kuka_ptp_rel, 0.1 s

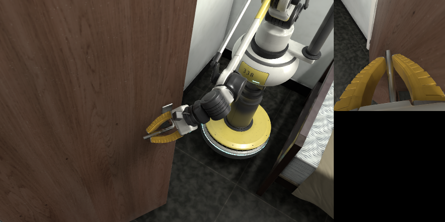R joints -2 50 122 -43 65 30, 828 -133 1021, 45 -60 -66, -42 -79 44, 13. Torso joints 135. Camera 1288 186 1926, -51 -30 -80, -56 83 5

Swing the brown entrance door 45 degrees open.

PTP_REL {A1 -1.66, A2 2.67, A3 -1.91, A4 -1.86, A5 0.93, A6 4.04}
GRIP(2.4)
